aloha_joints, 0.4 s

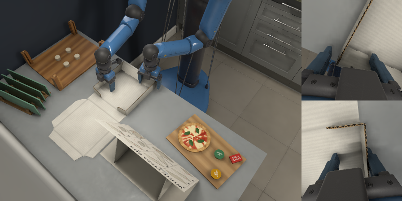R joints -14 28 66 -2 -91 12, 600 -97 16, 5 -3 -100, 2 -100 3, 66. L joints -20 6 102 -1 -105 38, 455 81 38, 5 -1 -100, 32 -95 2, 94. Torso joints 712. Base. Camera 1082 635 1109, -42 -37 -83, -65 76 -1
[-0.349, 0.105, 1.775, -0.010, -1.834, 0.670, 1.00, -0.241, 0.494, 1.144, -0.039, -1.593, 0.217, 0.70, 0.712, 0.000, 0.000, 0.000]

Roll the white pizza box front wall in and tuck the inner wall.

[-0.371, 0.088, 1.788, 0.003, -1.880, 1.241, 0.72, -0.248, 0.495, 1.108, -0.061, -1.570, 0.223, 0.70, 0.711, 0.000, 0.000, 0.000]
